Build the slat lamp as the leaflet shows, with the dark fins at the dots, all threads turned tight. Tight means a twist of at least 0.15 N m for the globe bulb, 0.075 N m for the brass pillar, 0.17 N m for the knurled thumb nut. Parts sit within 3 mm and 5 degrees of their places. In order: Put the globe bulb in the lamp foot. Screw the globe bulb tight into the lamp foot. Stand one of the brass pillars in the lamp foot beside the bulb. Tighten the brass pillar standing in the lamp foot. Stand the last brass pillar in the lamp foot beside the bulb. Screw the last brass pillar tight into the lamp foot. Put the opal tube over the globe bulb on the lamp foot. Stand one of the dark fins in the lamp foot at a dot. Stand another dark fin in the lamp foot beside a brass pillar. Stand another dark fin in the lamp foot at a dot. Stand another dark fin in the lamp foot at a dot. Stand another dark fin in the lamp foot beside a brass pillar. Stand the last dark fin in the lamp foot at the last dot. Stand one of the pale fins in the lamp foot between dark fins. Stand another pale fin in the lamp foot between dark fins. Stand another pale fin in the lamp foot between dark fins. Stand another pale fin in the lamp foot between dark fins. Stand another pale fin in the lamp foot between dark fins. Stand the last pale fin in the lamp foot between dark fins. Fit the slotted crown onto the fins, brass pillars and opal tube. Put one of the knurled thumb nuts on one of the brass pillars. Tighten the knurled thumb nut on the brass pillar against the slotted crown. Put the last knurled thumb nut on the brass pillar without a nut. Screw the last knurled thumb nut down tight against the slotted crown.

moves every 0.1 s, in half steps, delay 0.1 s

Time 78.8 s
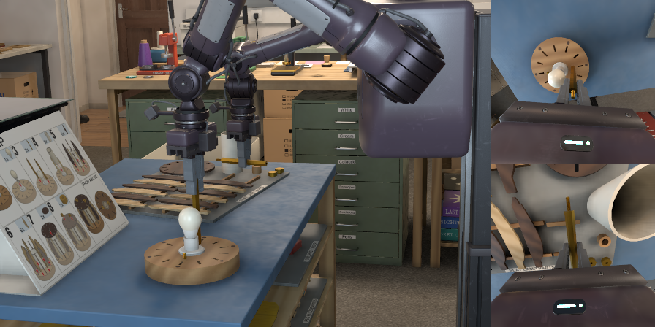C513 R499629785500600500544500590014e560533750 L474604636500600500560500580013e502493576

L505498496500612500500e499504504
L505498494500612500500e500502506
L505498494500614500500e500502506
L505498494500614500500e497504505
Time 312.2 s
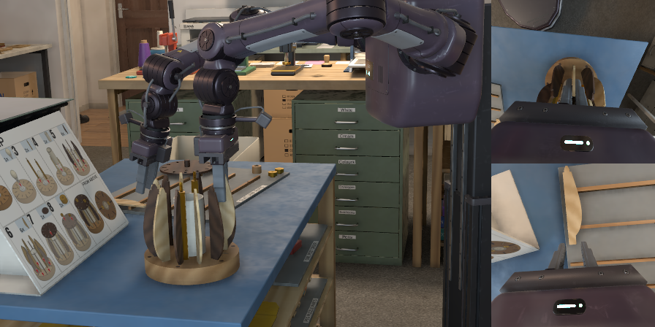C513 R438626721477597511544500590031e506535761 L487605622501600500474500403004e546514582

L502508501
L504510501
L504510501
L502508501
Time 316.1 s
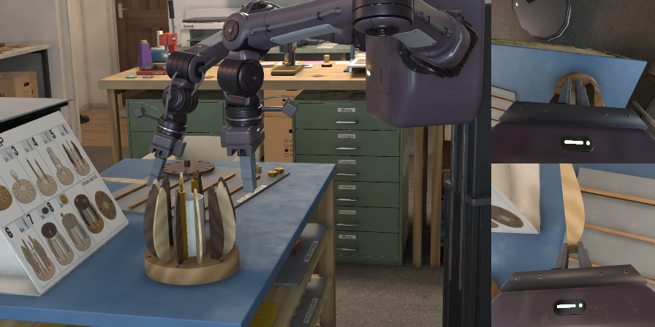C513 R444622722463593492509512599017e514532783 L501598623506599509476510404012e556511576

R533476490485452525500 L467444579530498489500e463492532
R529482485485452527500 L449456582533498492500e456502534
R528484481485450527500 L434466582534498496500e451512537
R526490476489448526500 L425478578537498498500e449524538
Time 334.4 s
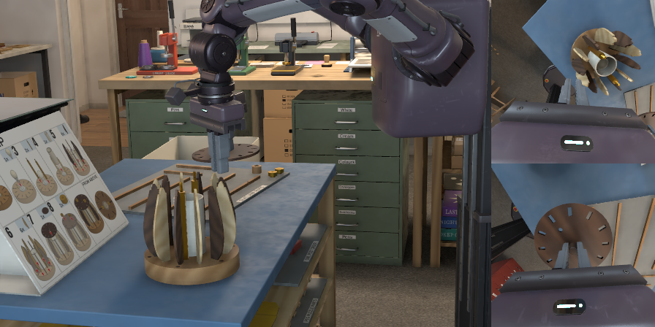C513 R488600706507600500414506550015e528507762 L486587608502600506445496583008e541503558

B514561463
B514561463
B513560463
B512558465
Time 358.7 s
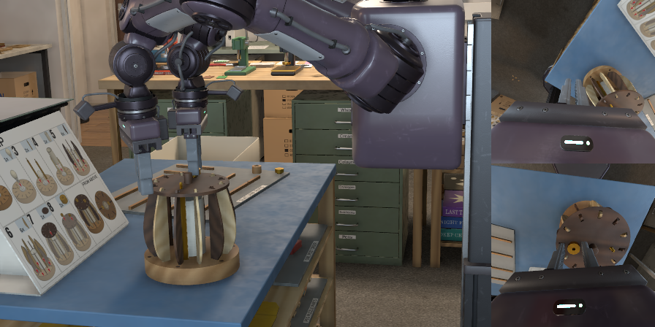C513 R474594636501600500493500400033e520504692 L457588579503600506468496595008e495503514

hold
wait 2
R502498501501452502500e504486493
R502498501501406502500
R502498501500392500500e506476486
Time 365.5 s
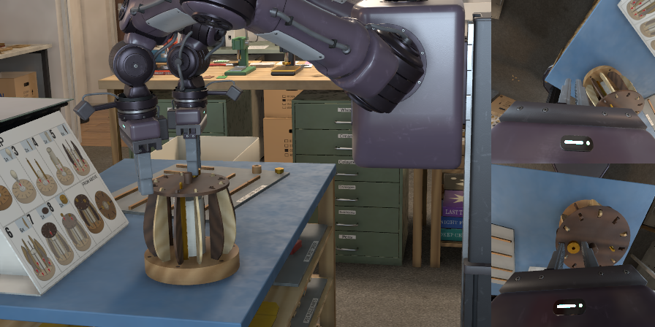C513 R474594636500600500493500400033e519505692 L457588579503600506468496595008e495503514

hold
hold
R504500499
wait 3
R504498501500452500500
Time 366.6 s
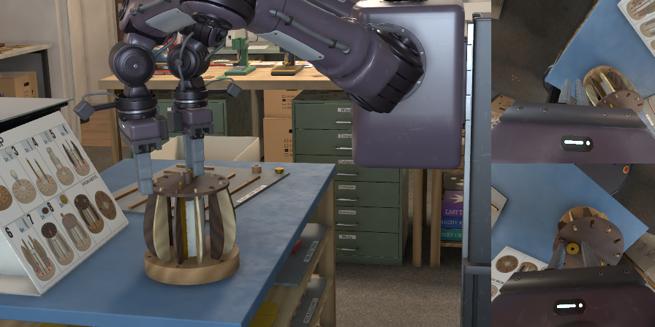C513 R474594636500600500548500412033e520502690 L457588579503600506468496595008e495503514

R502500499500390500500e505476482
R502500501500390500500
R502498501500390500500
R504498501500390500500e510474478
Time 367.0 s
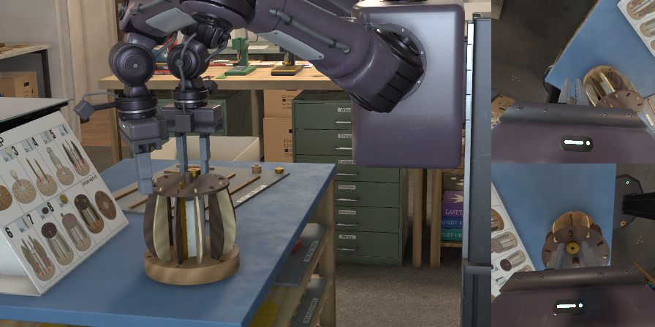C513 R474594636500600500597500478033e522496687 L457588579503600506468496595008e495503514

R502498501501390502500
R502498501501392502500
R502498501500392500500e510476476
R503498503500390500500
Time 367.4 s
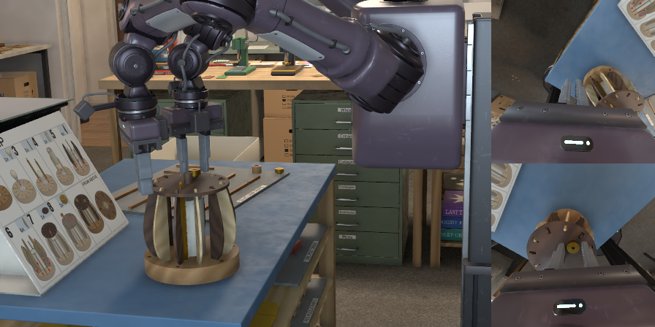C513 R474594635500600500581500558033e525491683 L457588579503600506468496595008e495503514

R502498501498390501500
R504498501498390501500e502494491
R502500501500390500500e496504499
R502500501500390500500e492508502
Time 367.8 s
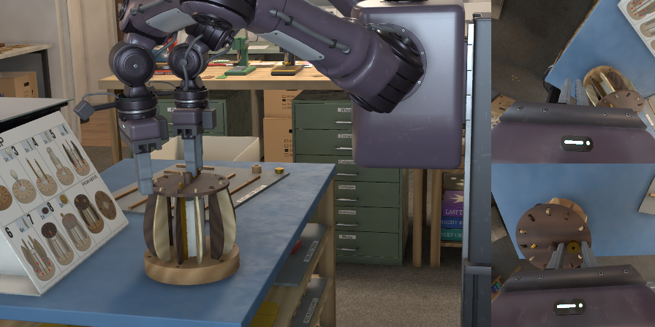C513 R474594635500600500510500599033e527486679 L457588579503600506468496595008e495503514

R502498501500390500500
R502498501500392500500e499500496
R502498501500392500500e495508504
R503498503500390500500e496504501
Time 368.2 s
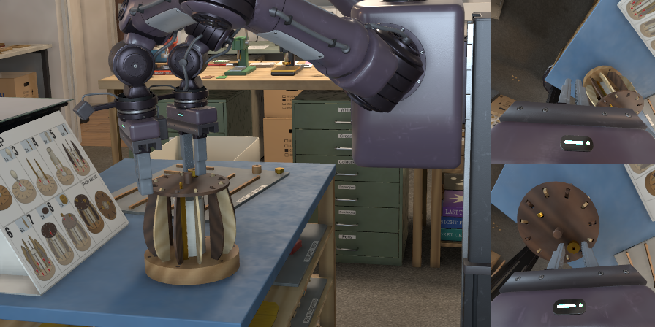C513 R474594635500600500433500574033e527486679 L457588579503600506468496595008e494503514

R502498501498390501500e498502499
R502500501500390500500e497502497
R502500501500390500500e498500494
R502498501500390500500e498502499
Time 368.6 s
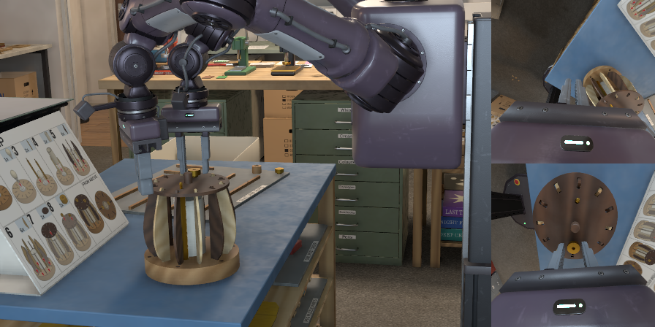C513 R474594636500600500400500499033e527486679 L457588579503600506468496595008e495503514

R504498501500398500484
R502500501500438500500
R502500501500480500500
hold
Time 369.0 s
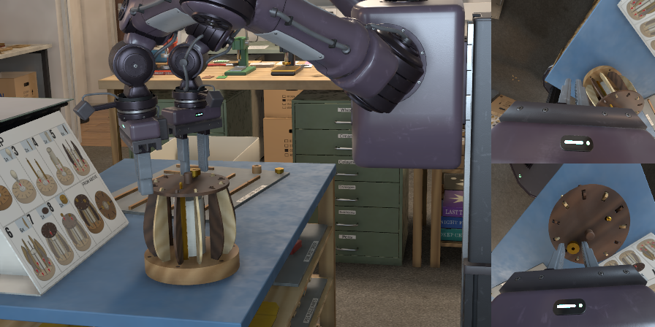C513 R474594636500600500424500435033e527485677 L457588579503600506468496595008e495503514

hold
hold
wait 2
R502498501500546500500
R502498501500594500500
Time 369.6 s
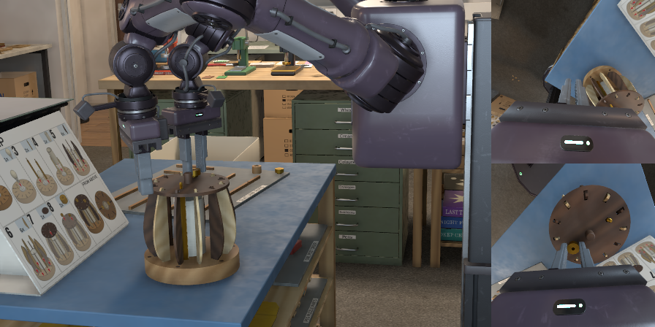C513 R474594636500600500425500434023e527485677 L457588579503600506468496595008e495503514

R503498503498608501500
R503498503498608501500
R502498501500610500500
R505498503500610500500
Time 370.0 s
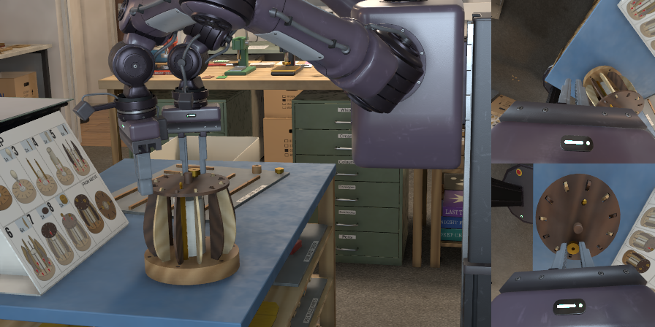C513 R474594635500600500400500505023e525491683 L457588579503600506468496595008e495503514

R505498503500610500500
R505498503500610500500e488524510
R504498501500610500500
R504498501500610500500
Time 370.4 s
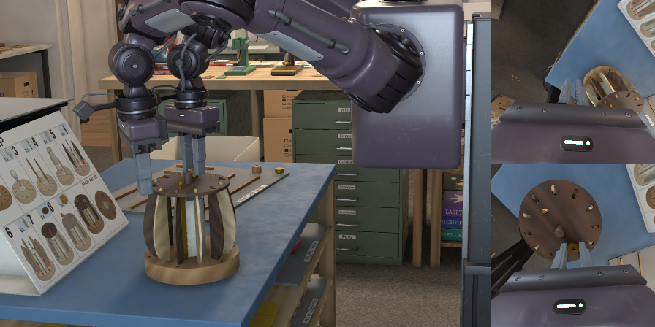C513 R474594636500600500438500579023e522496688 L456588579503600506468496595008e495503514

R504498501500610500500
R504498501500608500500
R504498501500608500500e492512502
R504498501500610500500e497500497
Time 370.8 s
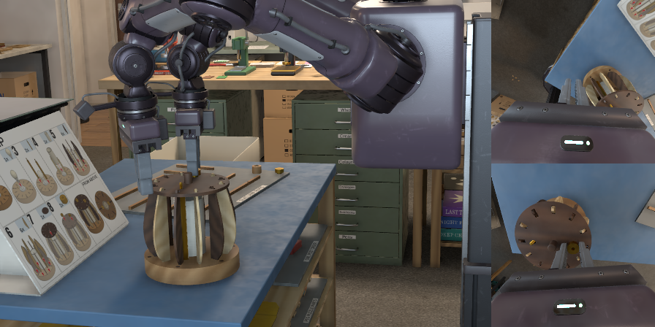C513 R474594636500600500518500598023e520503691 L457588579503600506468496595008e495503514

R506498500500610500500e499500496
R504498501498610501500e499502496
R504498501498610501500e496502495
R504498499498610501500e497500497
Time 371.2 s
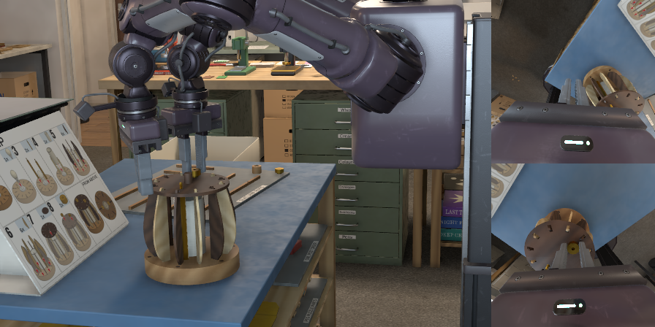C513 R474594636500600500585500552023e520502691 L457588579503600506468496595008e495503514

R504498499498610501500e497502497
R504498499498610501500e497502497
R504498499498610501500e496508501
R504498499500610500500e498504499
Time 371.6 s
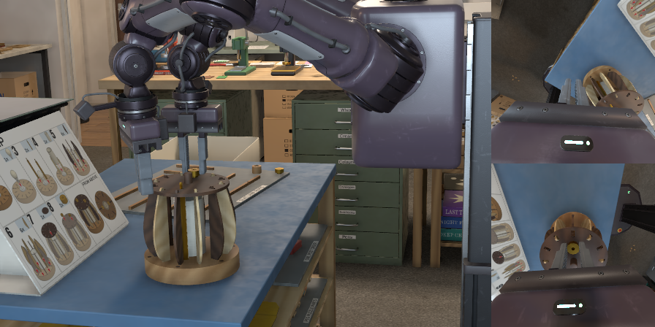C513 R474595636500600500596500470023e520502690 L457588579503600505468496595008e495503514

R502498499500610500500e498504499
R502498499498610501500e499500498
R502498499498608501500
R502498501500602500510e493516504
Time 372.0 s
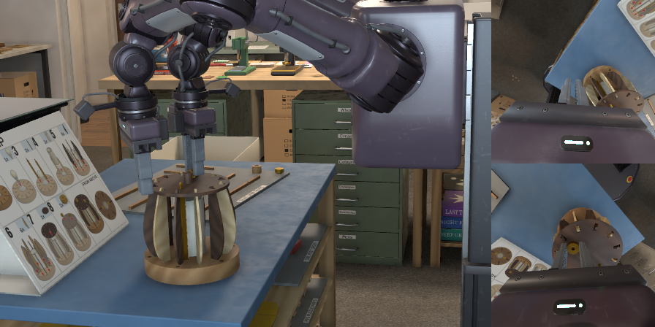C513 R474595636500600500541500409023e520502690 L457588579503600505468496595008e495503514

R502498501500564500500
hold
hold
R502500501500500500500
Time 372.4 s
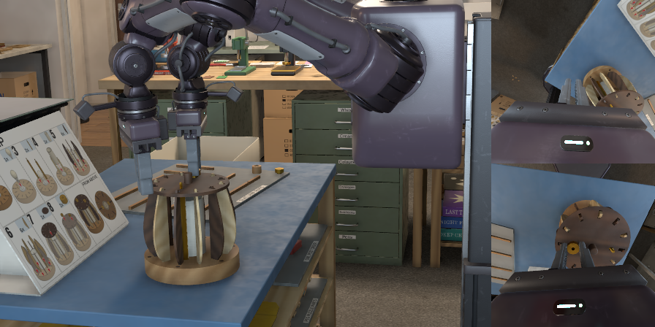C513 R474594636500600500493500400029e519505691 L457588579503600506468496595008e495503514

R502500501
hold
hold
R504498501498452501500
R504498501498406501500e506480492
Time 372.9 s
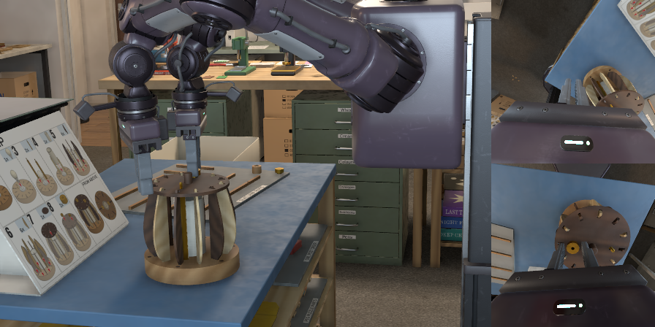C513 R474595636500600500493500400033e519505691 L457588579503600506468496595008e495503514

R502498501500392500500
R502498501501392502500
R502498501501390502500e508476485
R503498503500390500500
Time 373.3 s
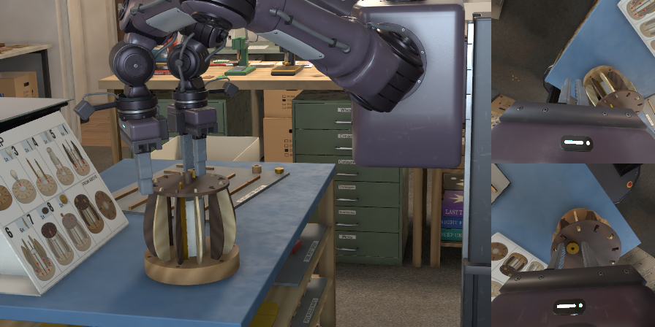C513 R474594636500600500565500424033e521500690 L457588579503600506468496595008e495503514

R504498501500390500500e508476479
R502498501500390500500
R502498501500390500500
R502498501500392500500e508474479
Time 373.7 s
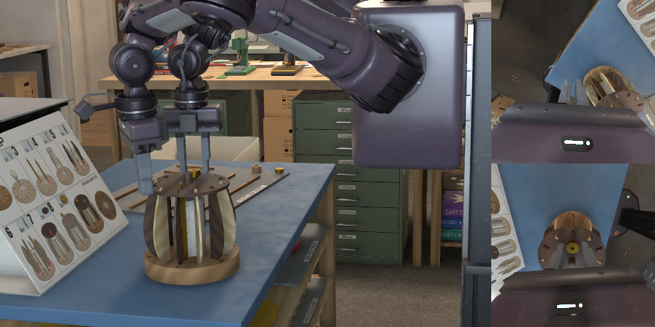C513 R474594636500600500600500499033e523494686 L457588579503600506468496595008e495503514

R503500503501392502500
R502500501501390502500e512476476
R504498501500390500500
R502498501500390500500e502490487
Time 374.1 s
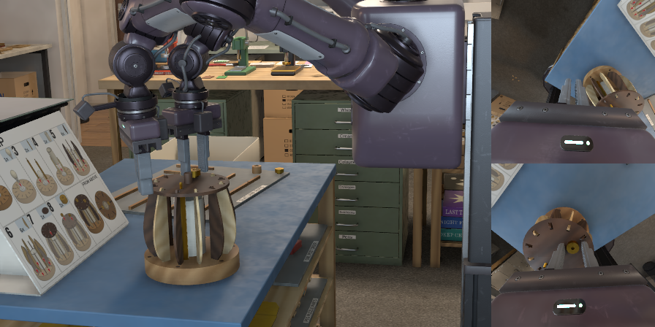C513 R474595636500600500567500574033e526488681 L457588579503600505468496595008e495503514

R502498501498390501500e496502501
R503500503498390501500
R503500503500392500500e499502496
R502498501500392500500e494508502
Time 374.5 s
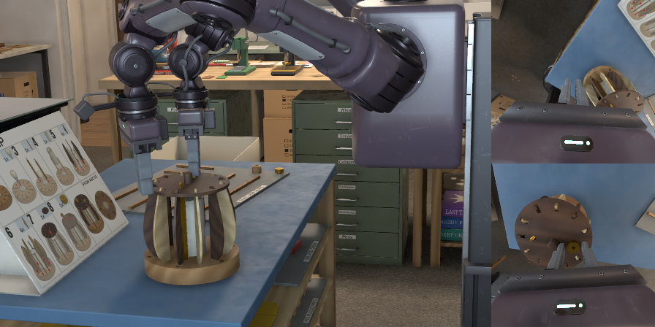C513 R474595636500600500489500599033e527486679 L457588579503600505468496595008e494503514

R502498499500390500500e496504499
R502498499501390502500e497502497
R502498501501390502500e497502497
R502498501500390500500e499500496
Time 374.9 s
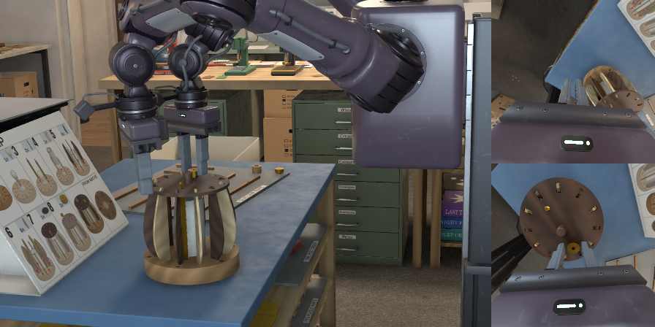C513 R474594636500600500419500558033e527487679 L457588579503600506468496595008e495503514

R502498501500390500500e496502499
R502500501500390500500e494506502
R502500501500390500500
R504498501500398500484e504492484
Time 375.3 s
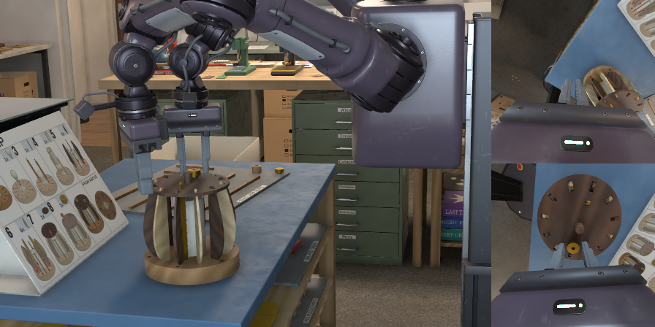C513 R474594636500600500403500477033e527487679 L457588579503600506468496595008e495503514

R505498503500438500500
hold
R502498501500498500500
hold
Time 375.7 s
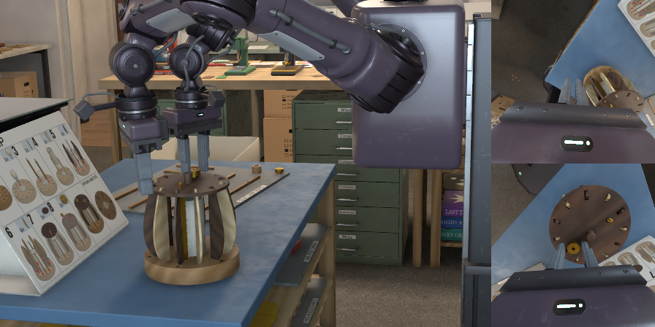C513 R474594636500600500425500434026e528485677 L457588579503600506468496595008e495503514

hold
hold
hold
R503498503500546500500
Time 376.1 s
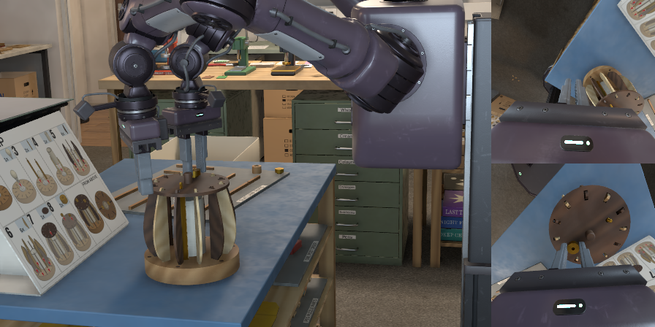C513 R474594636500600500425500434023e528485677 L457588579503600506468496595008e495503514

R503498503500594500500
R503498503500610500500
R503498503500610500500
R503498503500608500500
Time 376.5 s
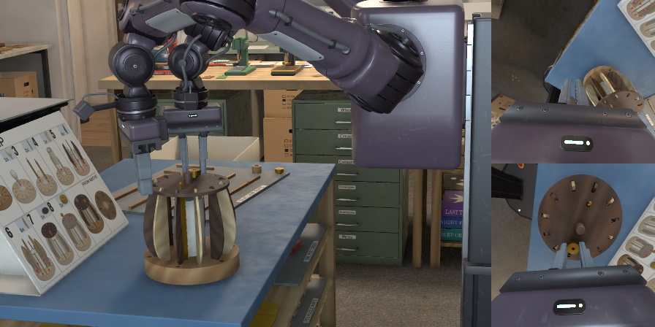C513 R474594636500600500400500495023e526489681 L457588579503600506468496595008e495503514

R505498503500608500500e486524517
R505498503500610500500
R505498503500610500500
R505498503498610501500
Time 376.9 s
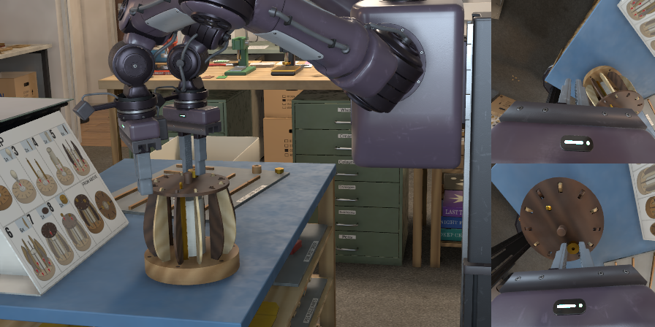C513 R474595636500600500430500571023e523494686 L456588579503600506468496595008e495503514

R505498503500610500500e489526512
R504498501500610500500
R506498500500610500500
R506498500500610500500e491520505
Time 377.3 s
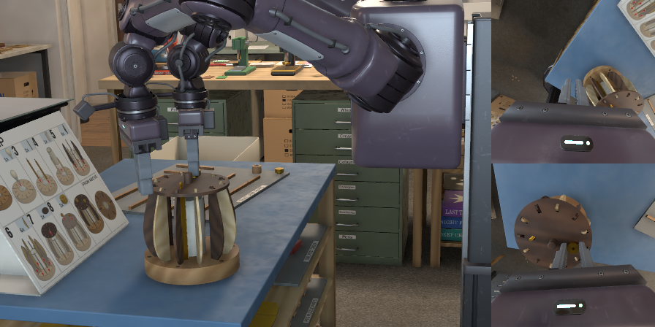C513 R474595636500600500507500600023e521500690 L457588579503600506468496595008e495503514

R506498500499610498500e497502497
R506498500500610500500e497502497
R506498500500608500500e499500496
R504498501498608501500
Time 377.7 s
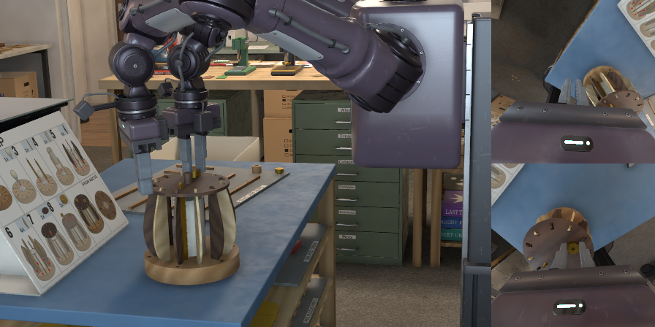C513 R474595636500600500580500560023e520503691 L457588579503600506468496595008e495503514

R504498499498610501500e497502497
R504498499498610499500e496500495
R504498499500608500500e498498494
R504498499500610500500e497504497
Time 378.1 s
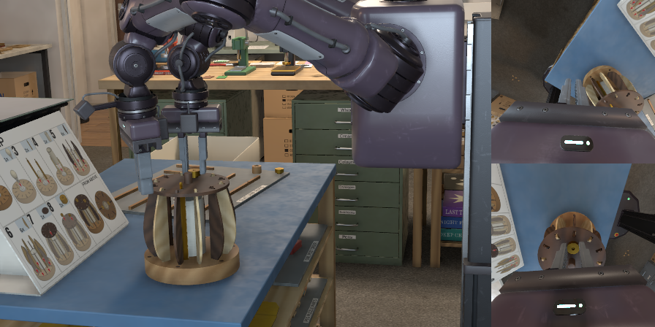C513 R474595636500600500598500481023e520503691 L457588579503600506468496595008e495503514

R504500499500610500500e499498496
R504500499498610501500e498502499
R502500501498610501500e498504501
R502500501498610501500e498504499
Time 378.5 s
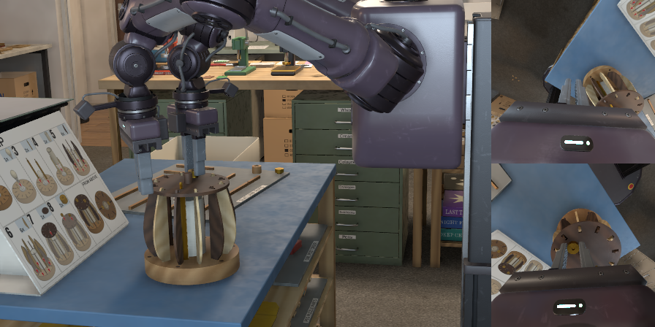C513 R474595636500600500551500414023e520502691 L457588579503600506468496595008e495503514

R502500501500602500510
R502500501500562500500
R502500501498522501500
hold
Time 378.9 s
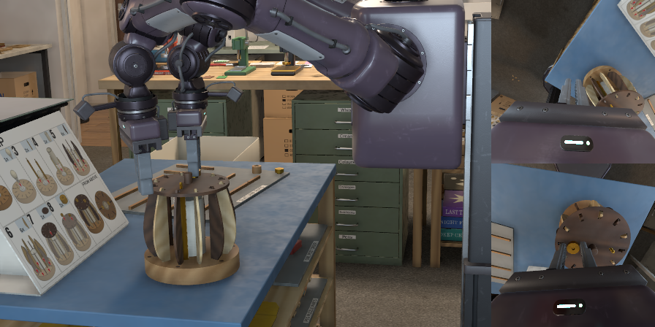C513 R474595636500600500494500400033e519504691 L457588579503600506468496595008e495503514

hold
hold
R502498501500452500500
R502498501500404500500e504478484
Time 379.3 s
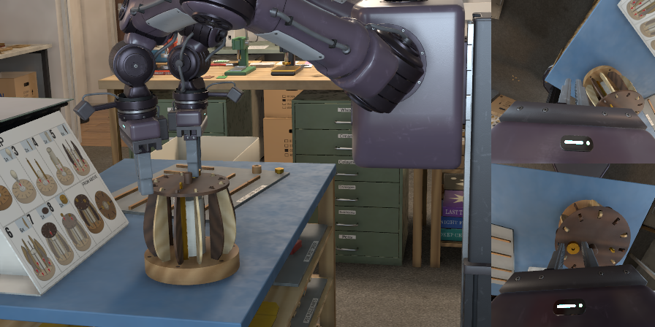C513 R474595636500600500498500400033e519505692 L457588579503600506468496595008e495503514

R502498501500390500500
R504498501500388500500
R504498501501388502500e507474481
R502498501501390502500
